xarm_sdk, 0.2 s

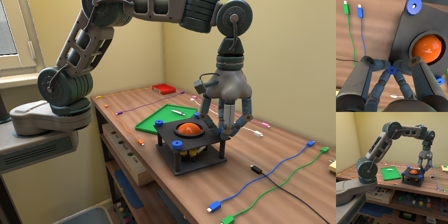R 465 -476 97, 0 1 -100, 65 76 0, 18, tips 0 -18 156, 18 0 156, 0 18 157, -18 0 157. Base. Camera 95 -787 345, 50 78 -38, 83 -55 -3
arm.set_servo_cartesian([464.5, -476.0, 97.1, 179.9, -0.4, 139.6])
arm.set_gripper_position(94)
arm.move_thumb(0.0, -18.5, 156.1)
arm.move_index(18.3, 0.0, 156.2)
arm.move_middle(0.0, 18.3, 156.9)
arm.move_ring(-18.4, 0.0, 157.0)
base.move(0.0, 0.0, 0.0)

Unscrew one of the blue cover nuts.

arm.set_servo_cartesian([465.1, -477.0, 97.9, 179.9, -0.1, 168.4])
arm.set_gripper_position(17)
arm.move_thumb(0.0, -10.0, 152.1)
arm.move_index(3.9, 0.0, 148.8)
arm.move_middle(0.0, 1.5, 148.2)
arm.move_ring(-0.1, 0.0, 147.6)
